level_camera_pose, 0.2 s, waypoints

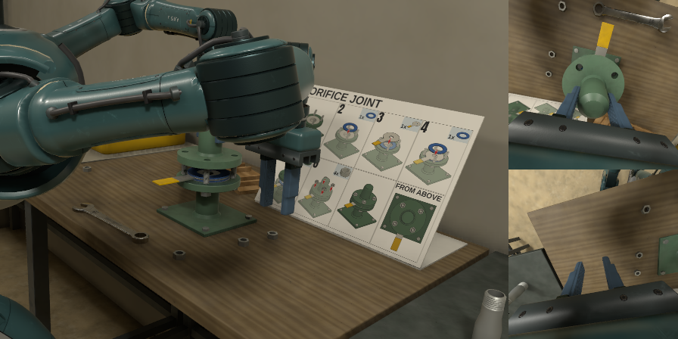R 56 273 776, 0 100 0, -69 1 73, 34. L -68 235 1046, 0 100 -1, -69 0 72, 48. Base. Camera 412, 2 28 96, 100 -8 0
R514568444500600500431501573034 L483559511500600499431500572048 B500500500

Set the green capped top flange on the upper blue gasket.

L483559511500600499431500573036
